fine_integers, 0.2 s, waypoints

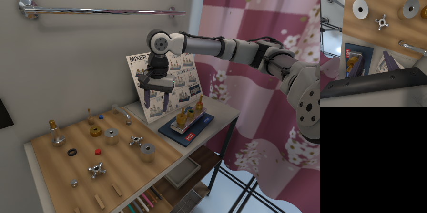R 658 72 134, -1 0 -100, 74 67 -1, 55. Base. Camera 232 351 451, 70 -49 -53, -54 -84 5
65806,7184,13437,-12723,-28573,90,5545,0,0,0

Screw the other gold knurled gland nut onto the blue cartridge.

67679,10849,12618,-7749,-30330,66,5545,-11,1,1
